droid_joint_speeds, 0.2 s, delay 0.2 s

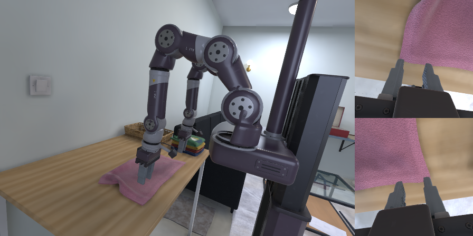R joints -2 36 29 118 2 -8 -1, 350 -182 93, 8 0 -100, 0 -100 0, 34. L joints 2 33 35 114 -1 -6 0, 349 196 94, 7 0 -100, 0 -100 0, 34. Torso joints 784. Base. Camera 40 714 463, 37 -91 -19, -91 -40 14

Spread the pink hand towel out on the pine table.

[0.00, 0.10, -0.13, -0.28, -0.25, 0.29, 0.65, 0.64, -0.34, 0.09, -0.14, -0.12, 0.48, 0.20, -0.53, 0.63, 0.000, 0.000, 0.000, 0.00]
